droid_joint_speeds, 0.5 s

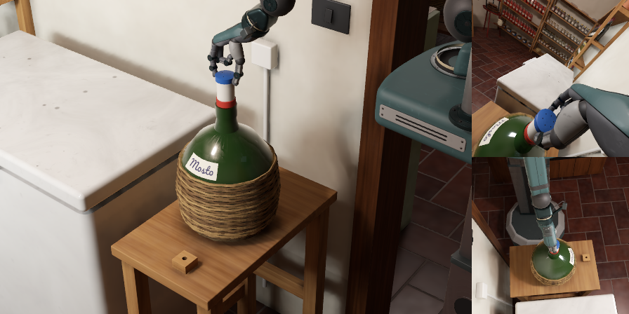R joints -16 35 120 -13 15, 565 165 1115, -1 16 -99, 100 6 0, 29, tips 15 16 125, 15 77 125, 7 43 74. Torso joints 883. Camera -584 1272 1958, 59 -58 -56, -71 -70 -2

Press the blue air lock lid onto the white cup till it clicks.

[0.00, -0.01, 0.00, 0.01, 0.00, 0.87, 0.000, 0.020, -0.004, 0.002, -0.020, -0.003, 0.000, 0.000, -0.010, 0.000]
